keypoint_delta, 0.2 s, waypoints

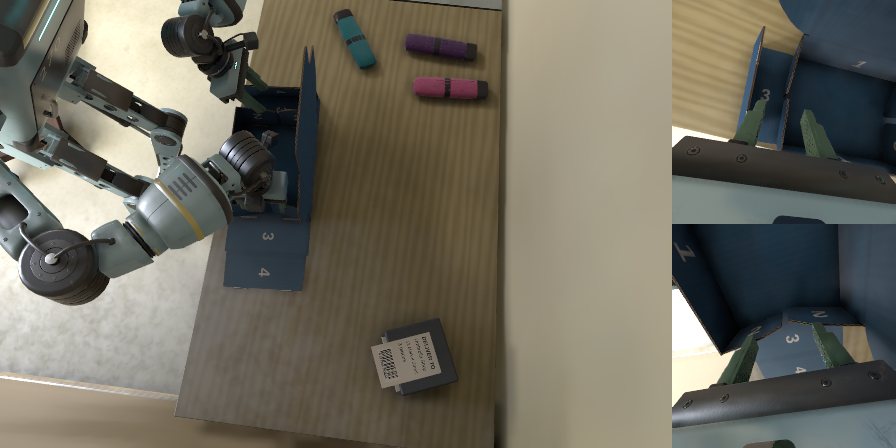R -150 906 342, -2 100 0, 100 2 -7, 70. L -165 882 581, 49 87 -3, -6 0 -100, 45. Base. Camera 986, 0 95 31, 100 0 0

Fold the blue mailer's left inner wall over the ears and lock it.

R499515498493500498502502499 L524486514466515480469514529 B500500500
